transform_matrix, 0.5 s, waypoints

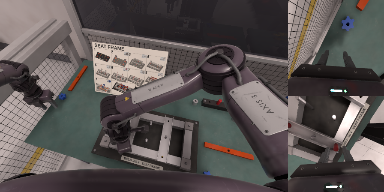R 293 95 87, 0 0 -100, -95 -30 0, 43. L 486 538 45, 1 0 -100, 22 -97 0, 47. Base. Head 3 56. Camera 128 8 714, 56 2 -83, 4 -100 0
right matrix: 0.305 -0.952 -0.001 0.293 -0.952 -0.305 -0.003 0.095 0.003 0.002 -1.000 0.087; gripper: 0.043
left matrix: 0.975 0.224 0.009 0.486 0.224 -0.975 0.001 0.538 0.009 0.001 -1.000 0.045; gripper: 0.047
base: 0.000 0.000 0.000
head: 0.045 0.971

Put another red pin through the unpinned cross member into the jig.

right matrix: 0.304 -0.953 -0.001 0.372 -0.953 -0.304 -0.004 -0.050 0.004 0.002 -1.000 0.107; gripper: 0.042
left matrix: 0.975 0.224 0.008 0.486 0.224 -0.975 0.001 0.537 0.008 0.000 -1.000 0.045
